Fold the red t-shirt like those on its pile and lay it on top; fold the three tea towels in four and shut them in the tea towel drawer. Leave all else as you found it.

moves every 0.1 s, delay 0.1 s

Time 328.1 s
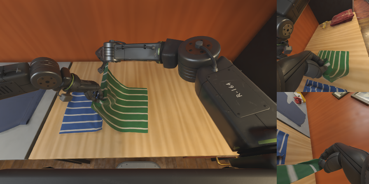C555 R454609375500592539425474561000t515539601i518548605m508547606r489542602l477543592e538556313 L454610314500598480428486432000t520456600i518446607m505454605r489458602l476457592e375554266 E500554

R501517499e499520500 L502517498e501516501
R501526499e499529500 L502526499e501526501
R501532499e499533500 L501532499e501531501
R502536499e498536500 L501536499e501533502
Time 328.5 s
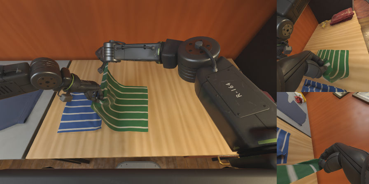C555 R454609375500592539425474561000t515539601i518548605m508547606r489542602l477543592e538555313 L454610313500598480428486432000t520456600i518446607m505454605r489458602l476457592e375552267 E500554

R502535499e498535500 L502535499e501533502
R502531499e499533500 L502531499e501532501
R501524499e499528500 L502524499e500529501
R501515499 L502515498
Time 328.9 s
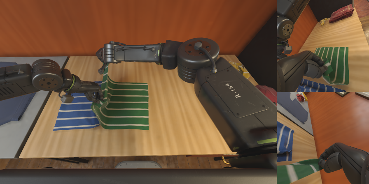C555 R454610375500592539425474561000t515539601i518548605m508547606r489542602l477543592e538556313 L454611314500598480428486432000t520456600i518446607m505454605r489458602l476457592e375552267 E500554

L502506498
hold
hold
hold
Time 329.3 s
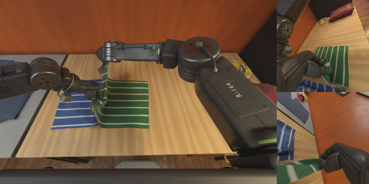C555 R454609375500592539425474561000t515539601i518548605m508547606r489542602l477543592e538557313 L454610313500598480428486432000t520456600i517446607m505454605r489458602l476457592e375553266 E500554

hold
R501499499
hold
R502499499
R503499499e502506500 L503500499
R505500499500501501500e503509501 L505500499
R507500498499502501500e506511501 L507501499500499500500
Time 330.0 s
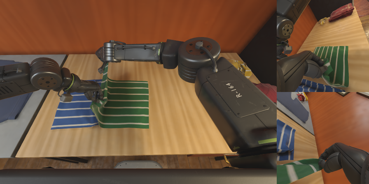C555 R454609375500592539425474561000t515539601i518548605m508547606r489542602l477543592e538557313 L455610313500598480428486432000t520456600i518446607m505454605r489458602l476457592e375553267 E500554

R510501498499503501500e508510501 L509501499501498500500
R512501498499503502500e509510502 L511502498
R514502498499504502500e512511501 L513502498501497501500
R517503498498505502500e514512501 L515504498501496501500
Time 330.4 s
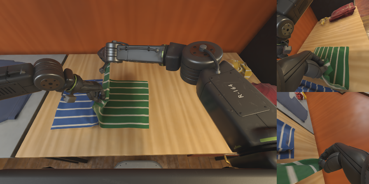C555 R457609375500593538428474564000t515539601i518548605m508547606r489542602l477543592e541560313 L457610313501598480429487431000t520456600i518446607m505454605r489458602l476457592e376553268 E500554

R519504498498506502500 L517505499501496501500
R522505498497506503500 L519506499501495501500
R524506498497507503500 L522507499502495501500
R526508498497508503500 L524509498502493501500
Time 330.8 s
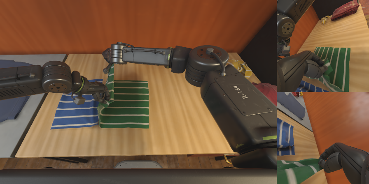C555 R463611375500593535433474569000t515539601i518548605m508547606r489542602l477543592e546563313 L462612313500598481433486427000t520456600i518446607m505454605r489458602l476457592e378553273 E500554

R527510498497508503500 L525510498503493501500
R527512497497508503500 L526511497503492501500
R528513498497508503500 L526513497503492501500
R528514498497509503500 L526513497504491501500
